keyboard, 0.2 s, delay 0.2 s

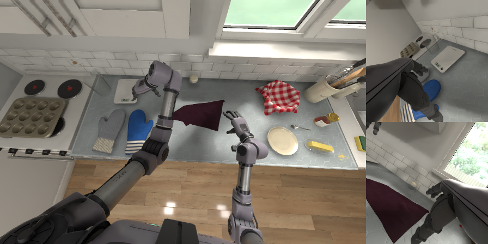R 259 671 255, -20 86 46, -15 -50 86, 96, tips 15 -12 123, 26 105 124, 5 106 125, -16 106 122, -40 102 103. L -191 565 386, 0 100 3, 98 0 -18, 96, tips 15 12 123, 26 -105 124, 5 -106 125, -16 -106 122, -40 -102 103. Base. Camera 797, 0 93 36, 100 0 0

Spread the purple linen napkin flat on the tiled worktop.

R> a8 f10 q4 l2
